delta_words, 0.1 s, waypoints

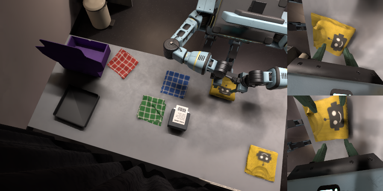R 417 1232 474, 16 99 1, -25 5 -97, 57. L 519 1231 441, -19 97 12, -27 7 -96, 57. Base. Camera 2142, -4 95 30, 100 4 0

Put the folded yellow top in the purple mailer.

R left 1 L right 0 tipnear 1 B500519500
